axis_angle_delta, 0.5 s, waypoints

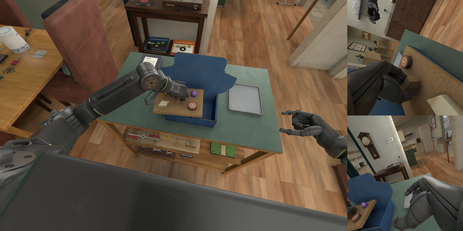R 390 -292 230, 23 85 -47, 97 -26 0, 35, tips 12 6 104, 12 72 105, 5 36 62, -9 34 56, -18 32 50. L 492 65 131, 41 1 -91, -1 100 1, 11, tips 13 -28 105, 20 -52 105, 5 -51 105, -9 -35 47, -18 -35 43. Base. Camera 118 12 629, 49 10 -87, 20 -98 0

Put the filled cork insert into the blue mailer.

right position: 0.0 0.0 0.0; rotation: 0.43 -0.87 0.25 0.1; gripper: 3.5; thumb: 0.0 0.0 0.0; index: 0.0 0.0 0.0; middle: 0.0 0.0 -0.1; little: 0.0 0.0 0.0
left position: 1.9 -6.2 -0.3; rotation: -0.58 -0.77 -0.27 0.4; gripper: 0.0; thumb: -0.2 -1.8 -0.7; index: -0.1 0.9 -0.3; middle: 0.0 0.8 -0.4; ring: 0.0 0.0 0.0; little: 0.0 0.0 0.0
base: 0.0 0.0 0.0
